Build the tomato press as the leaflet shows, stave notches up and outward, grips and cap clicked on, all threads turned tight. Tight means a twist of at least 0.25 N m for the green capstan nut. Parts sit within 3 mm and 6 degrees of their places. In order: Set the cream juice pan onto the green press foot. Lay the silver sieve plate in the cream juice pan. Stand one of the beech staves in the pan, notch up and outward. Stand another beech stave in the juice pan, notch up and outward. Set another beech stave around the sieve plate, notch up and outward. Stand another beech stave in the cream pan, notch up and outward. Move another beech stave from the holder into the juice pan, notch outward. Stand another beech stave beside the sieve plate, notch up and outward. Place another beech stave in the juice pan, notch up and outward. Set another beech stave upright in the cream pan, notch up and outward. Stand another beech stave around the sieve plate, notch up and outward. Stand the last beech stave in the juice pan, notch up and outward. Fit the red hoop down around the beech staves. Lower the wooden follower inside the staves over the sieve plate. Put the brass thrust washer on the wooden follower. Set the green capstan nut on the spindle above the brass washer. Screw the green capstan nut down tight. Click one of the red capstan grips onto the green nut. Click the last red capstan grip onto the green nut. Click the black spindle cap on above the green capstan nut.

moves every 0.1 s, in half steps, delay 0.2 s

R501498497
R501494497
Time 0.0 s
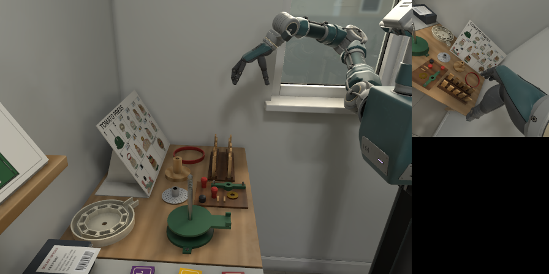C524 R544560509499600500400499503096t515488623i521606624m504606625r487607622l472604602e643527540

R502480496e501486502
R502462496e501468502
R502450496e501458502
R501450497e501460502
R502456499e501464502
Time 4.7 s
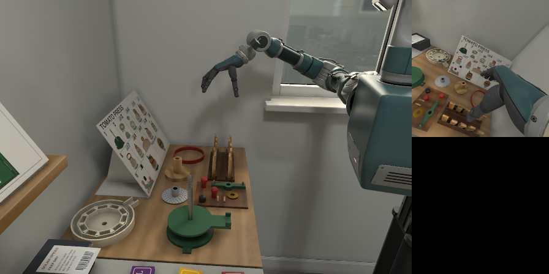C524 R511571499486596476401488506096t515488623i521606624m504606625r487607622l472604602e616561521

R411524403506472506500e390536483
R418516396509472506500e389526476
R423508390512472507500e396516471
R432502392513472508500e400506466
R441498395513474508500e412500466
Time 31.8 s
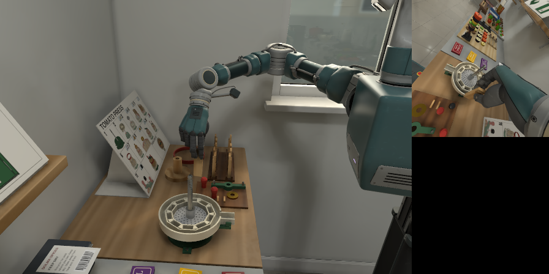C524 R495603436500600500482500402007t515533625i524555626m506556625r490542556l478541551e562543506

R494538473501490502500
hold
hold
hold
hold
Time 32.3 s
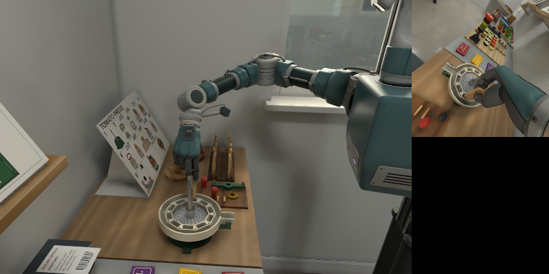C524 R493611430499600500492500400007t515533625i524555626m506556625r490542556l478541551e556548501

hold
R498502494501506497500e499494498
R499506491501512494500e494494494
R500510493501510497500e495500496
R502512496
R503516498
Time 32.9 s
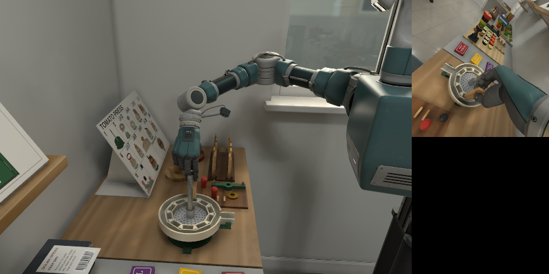C524 R492612429502600500487500401007t515533625i524555626m506556625r490542556l478541551e555547501

R503520498
R501524497
R501522497
R501514497
hold
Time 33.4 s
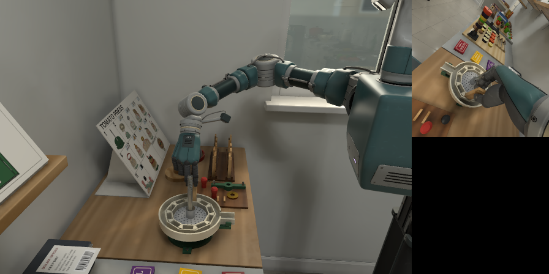C524 R492617429501600500486500401007t515533625i524555626m506556625r490542556l478541551e555550501

hold
Rt501508498i499495499m500497499
Rt500501500i500499500m500499500
R503498498t500499500i500501500m500501500
R502492499t500499500i500502500m500502500
R503466501t500498499i500502499m500502499
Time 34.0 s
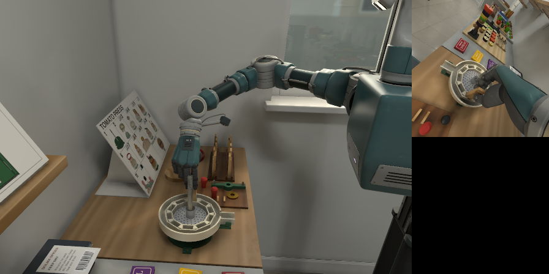C524 R492618429501600500486500401010t515532625i524556627m506557626r490542556l478541551e555550501

R504442507500494500500t500498500i500503500m500503500e509472506
R523448538500472500500t500493500i499511500m500508500r500500503l500500502e520482515
R540472574500450500500t500493500i499512500m500510500r500499504l500499503e527506523
R549492597500436500500t500496500i500508499m500507500r500497505l501498506e531516525
R552500602500432500500i500503499r500499505l500499504e525514519
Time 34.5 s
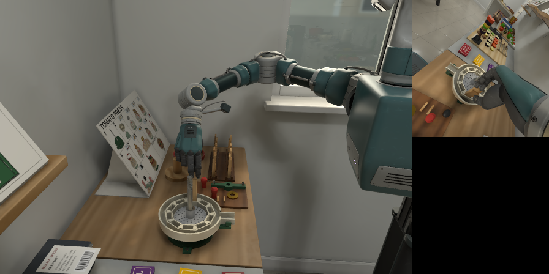C524 R496609437501600500504500400025t515526625i524566626m506566625r490542559l478541553e559547504

R553504600500430500500r500500504l500500503e523508516
R553504600502430499500r500501503l500500502e518502512
R553510600502430499500r500500502e521504513
R551516601502430499500r500500502l500500501e521508513
R553524600501430497500l501500501e517508510
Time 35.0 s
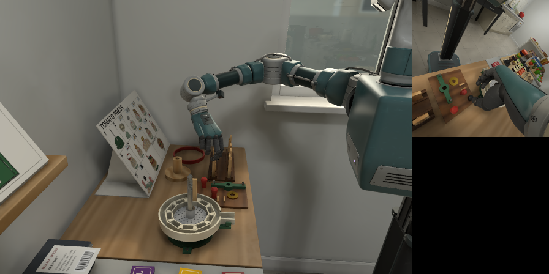C524 R509610463499600500561501421029t515524625i524569625m506569625r490541565l478540558e566549509

R553528600501430497500e523504513
R552530598500430500500e524508515
R549530595500432500500l500499501e530506516
R544528584502440499500e529502514
R535522566502452499500
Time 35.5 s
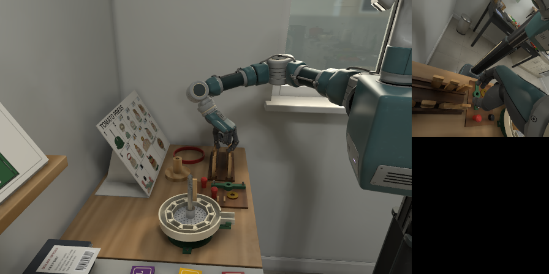C524 R522617489499600499595500470029t515525625i524569625m506569625r490541566l479539559e573550513

R520510537502472499500
hold
R502500499
hold
hold
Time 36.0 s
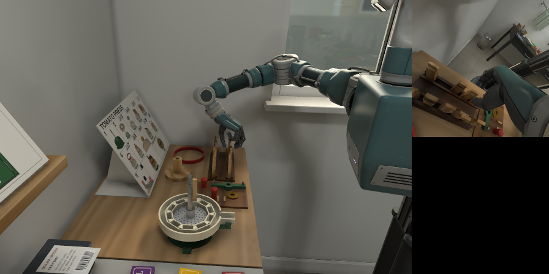C524 R527620499500600499600500492029t515525625i524569625m506569625r490541566l479539560e576550514

hold
hold
R502500499
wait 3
R502518499501502502500t500507500i500495500m500495500
R502538499501506502500
R502544499t500507500i500495500m500495500
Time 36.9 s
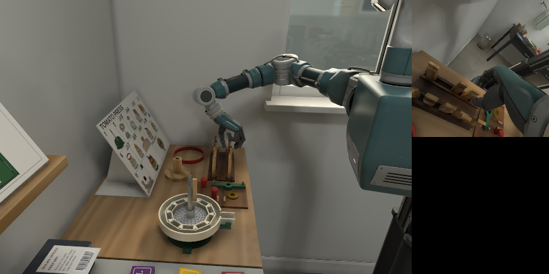C524 R527621499500600500600500492027t515526625i524568625m506567626r490541566l479539560e576551514

R501534497t500506500i500495500m500495500
R501520497t500506499i500495500m500495500
Rt500506500i500495500m500494500
Ri500495500m500494500
R502494496t501504499i500499500m500498499
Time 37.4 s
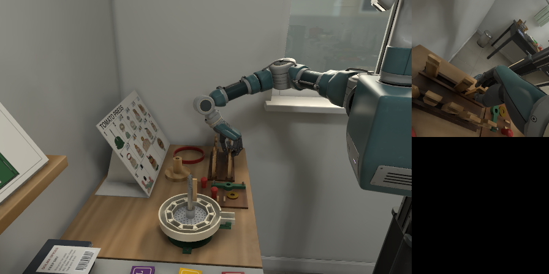C524 R527629499500600500599500489010t515535625i524560626m506560626r490541566l479539560e575554514

R501468497t501510496i499497498m500497497r500500498l500501498
R493436497t502516493i499495497m500495496r500500497l501500497
R479410497t501515494i499493497m500494496l501501497e492464496
R463402496t501514495m499492497r500500497l501501497e477450487
R452398494t501513496r500500497e463436477
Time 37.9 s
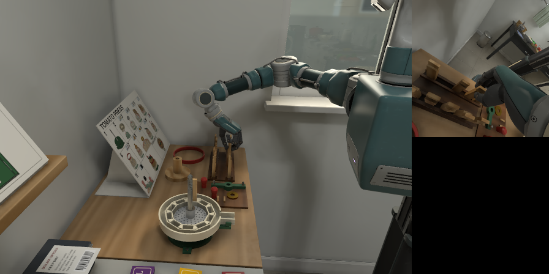C524 R525618499499600500599501489007t515537624i524560625m507559625r490540563l479539557e575550514

R449400489500502500500r500500497l500500498e454430468
R443408473500508500500m500493497r500500497l500500498e449436460
R440422454500516500500e443444452
R437448432500524500500t501514495r500501497l500501498e438464448
R437474414500530500500e438486448
